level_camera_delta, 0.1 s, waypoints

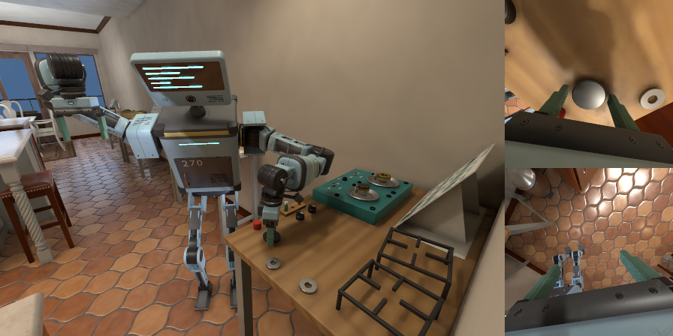R -548 147 724, 0 100 0, -100 0 -6, 110. L 54 475 628, 0 100 0, -18 0 -98, 72. Base. Camera 1343, -1 35 94, 100 2 0

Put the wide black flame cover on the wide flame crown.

R500500500 L500502500500500500460 B500500500
